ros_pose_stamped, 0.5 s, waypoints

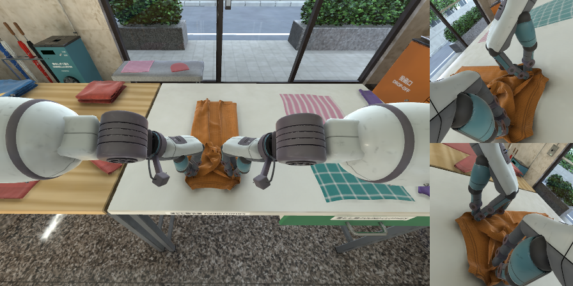R 527 -61 828, 1 0 -100, 74 67 1, 0, tips 19 53 152, 32 65 154, 4 63 155. L 529 76 829, 0 0 -100, -74 67 0, 0, tips 20 -52 153, 30 -62 155, 6 -64 154. Base. Head 0 48. Camera 245 0 1275, 67 0 -74, 0 -100 0
right_pose: {position: {x: 0.5268, y: -0.0612, z: 0.8284}, orientation: {x: 0.406, y: 0.914, z: 0.003, w: 0.003}}
right_gripper: {position: 0.0000}
right_thumb: {thumb_x: 0.0190, thumb_y: 0.0530, thumb_z: 0.1524}
right_index: {index_x: 0.0324, index_y: 0.0651, index_z: 0.1540}
right_middle: {middle_x: 0.0039, middle_y: 0.0634, middle_z: 0.1550}
left_pose: {position: {x: 0.5288, y: 0.0759, z: 0.8289}, orientation: {x: 0.407, y: -0.914, z: 0.000, w: 0.001}}
left_gripper: {position: 0.0000}
left_thumb: {thumb_x: 0.0202, thumb_y: -0.0517, thumb_z: 0.1533}
left_index: {index_x: 0.0300, index_y: -0.0619, index_z: 0.1547}
left_middle: {middle_x: 0.0062, middle_y: -0.0641, middle_z: 0.1542}
base: {forward: 0.0000, left: 0.0000, turn_left: 0.000}
head: {pan: 0.003, tilt: 0.838}

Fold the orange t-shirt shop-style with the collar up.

right_pose: {position: {x: 0.5361, y: -0.0619, z: 0.8681}, orientation: {x: 0.406, y: 0.914, z: 0.003, w: 0.002}}
right_gripper: {position: 0.0005}
right_thumb: {thumb_x: 0.0252, thumb_y: 0.0833, thumb_z: 0.1382}
right_index: {index_x: 0.0292, index_y: 0.0467, index_z: 0.1457}
right_middle: {middle_x: 0.0064, middle_y: 0.0514, middle_z: 0.1487}
left_pose: {position: {x: 0.5369, y: 0.0764, z: 0.8670}, orientation: {x: 0.407, y: -0.914, z: 0.000, w: 0.001}}
left_thumb: {thumb_x: 0.0251, thumb_y: -0.0848, thumb_z: 0.1380}
left_index: {index_x: 0.0283, index_y: -0.0392, index_z: 0.1441}
left_middle: {middle_x: 0.0068, middle_y: -0.0536, middle_z: 0.1487}
